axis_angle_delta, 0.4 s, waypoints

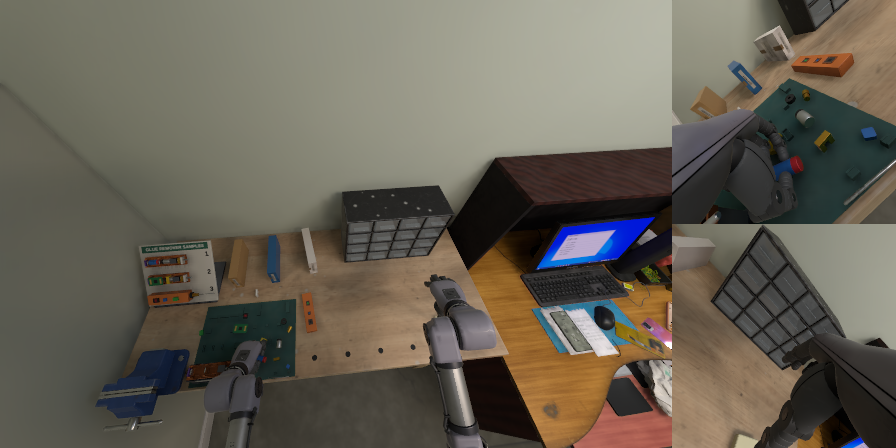R 445 -337 1108, 8 -22 -97, 100 -2 9, 96, tips 15 -12 123, 26 105 124, 5 106 125, -16 106 122, -40 102 103. L 375 249 888, 0 0 -100, -99 15 0, 5, tips 15 -31 109, 22 -58 110, 5 -44 69, -11 -40 61, -27 -38 56. Base. Camera 235 -7 1804, 61 -6 -79, -9 -100 0

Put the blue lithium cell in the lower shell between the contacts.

right position: 0.0 0.0 0.0; thumb: 0.0 0.0 0.0; index: 0.0 0.0 0.0; ring: 0.0 0.0 0.0
left position: 0.0 0.0 0.3; rotation: 0.83 0.00 0.55 0.3; gripper: 0.0; thumb: 0.3 -1.8 -0.8; index: -0.1 1.7 -1.2; middle: 0.0 0.0 -0.4; ring: 0.0 0.0 -0.3; little: 0.0 -0.1 -0.2
base: 0.0 0.0 0.0
